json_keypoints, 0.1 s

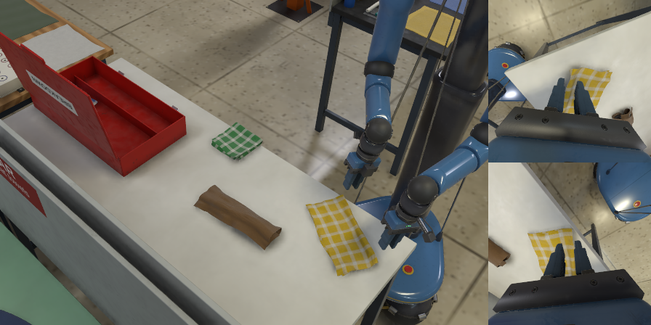R 405 -62 82, 18 -10 -98, -86 47 -21, 22. L 523 145 84, 19 -10 -98, 85 -47 21, 22. Base. Camera 1457 400 1305, -52 -46 -72, -68 74 3
{"right": {"points": [383.5, -50.2, 199.1, 423.1, -71.9, 86.0, 387.3, -52.4, 77.4]}, "left": {"points": [500.7, 157.1, 201.0, 541.2, 135.2, 88.2, 505.3, 155.1, 79.2]}, "base": [0.0, 0.0, 0.000]}

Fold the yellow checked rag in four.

{"right": {"points": [402.5, -56.4, 202.9, 444.3, -73.8, 89.5, 403.6, -57.5, 80.9]}, "left": {"points": [493.1, 149.6, 204.6, 535.2, 132.3, 91.3, 494.3, 148.9, 82.5]}, "base": [-0.2, 0.1, 0.000]}
